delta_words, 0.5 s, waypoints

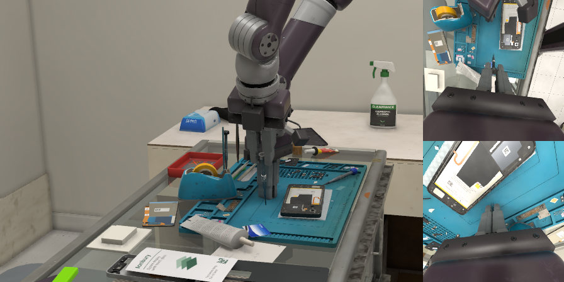R 97 471 1330, -3 100 2, -67 0 -74, 6. L 76 345 1166, 6 94 33, 93 6 -35, 14. Base. Camera 486, -1 26 96, 100 3 0

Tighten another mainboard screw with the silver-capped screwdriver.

R up 4 tipaway 0 open 3 L left 1 away 1 tipaway 0 close 14 B500499500
